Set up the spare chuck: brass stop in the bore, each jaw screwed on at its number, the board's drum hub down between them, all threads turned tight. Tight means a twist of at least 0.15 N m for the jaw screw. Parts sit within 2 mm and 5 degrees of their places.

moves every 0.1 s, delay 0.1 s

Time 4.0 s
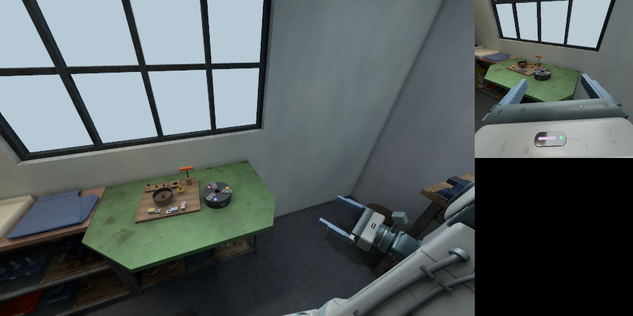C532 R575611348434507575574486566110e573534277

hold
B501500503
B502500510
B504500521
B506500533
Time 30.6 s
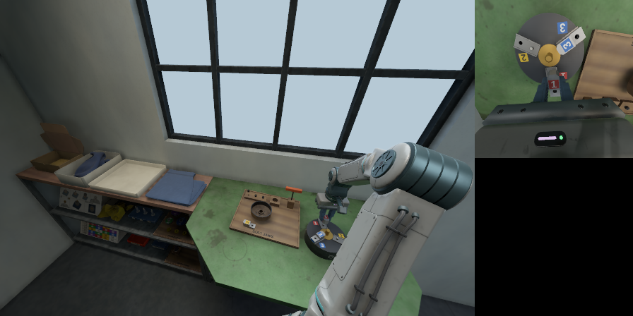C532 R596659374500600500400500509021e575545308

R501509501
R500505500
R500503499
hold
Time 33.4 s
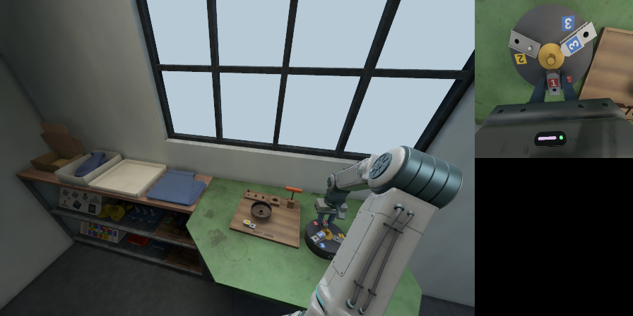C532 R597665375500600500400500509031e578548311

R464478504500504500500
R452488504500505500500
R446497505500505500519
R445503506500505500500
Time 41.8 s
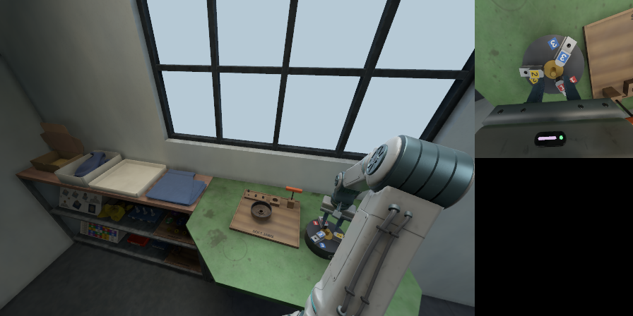C532 R595656367500600500414500550038e569540304

R458504538500489500500
R458505539500489500500
R457506538500489500500
R457506538500489500500e493514526
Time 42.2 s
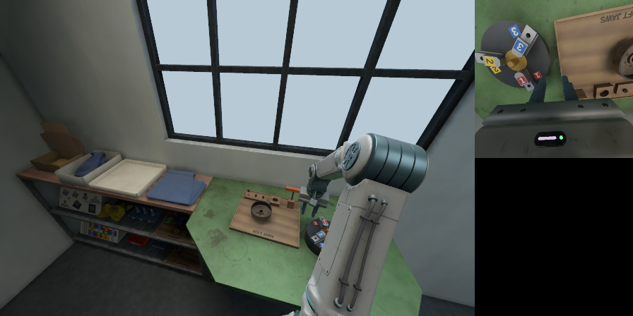C532 R577658383500600500407500536032e564543314

R457505538500489500500
R458505538500489500500
R458506538500489500500
R457506538500490501500
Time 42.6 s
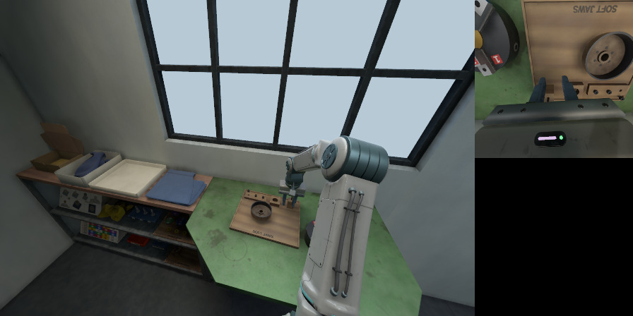C532 R560660398501600500402501521032e560549325

R458505538501490501500
R458505538501489500500
R458505538500489500500
R458506538500489500500
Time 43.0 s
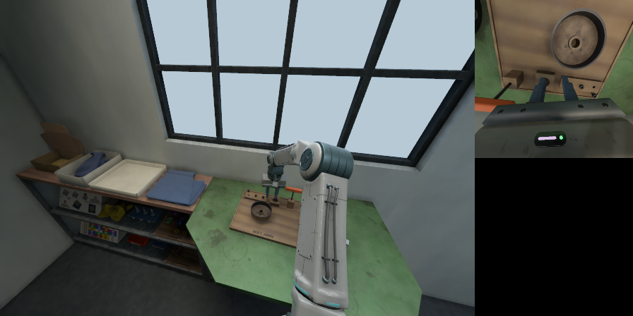C532 R542662414500600500400500506032e554558337

R458507538501489500500
R458508537501489500500
R460512536500490500500
R467516530500492500500
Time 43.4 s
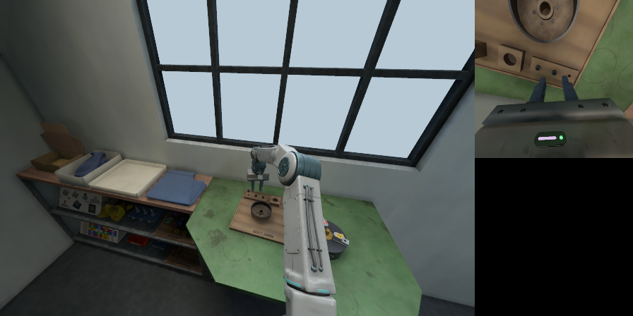C532 R527665428500600500400500492032e544572349

R478520520501494500500
R489517510
R497513504
R500509501
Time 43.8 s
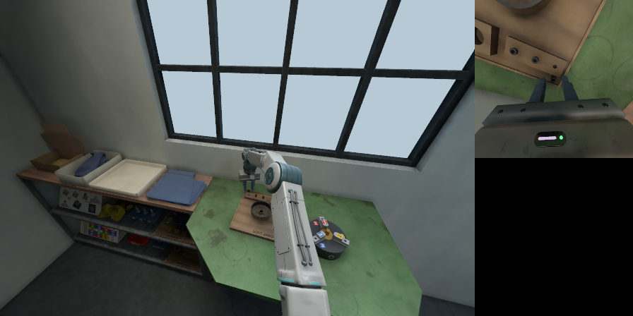C532 R517673437500600500401500483032e536585356

R500505500500500500500
R500502500
R500501500
R500501500
